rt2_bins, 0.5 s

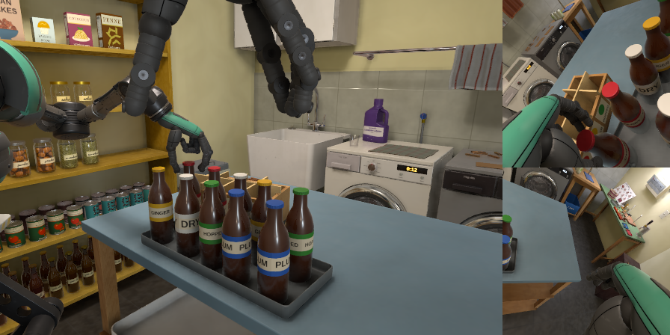R 399 -300 356, 0 0 -100, 100 0 0, 96, tips 15 -12 123, 21 106 124, 4 106 125, -13 107 122, -28 104 102. L 414 241 169, 0 0 -100, -100 -7 0, 43, tips 15 -18 125, 24 -76 126, 6 -76 125, -10 -40 66, -22 -39 59. Base. Camera 359 -559 368, 25 94 -25, 97 -25 1

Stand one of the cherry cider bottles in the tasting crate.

0 128 128 128 128 128 128 0 128 128 128 128 128 128 128 128 128 128 128 128 128 128 128 128 128 128 128 128 128 173 128 123 128 128 134 128 128 133 128 128 128 128 128 128 128 128 128 128
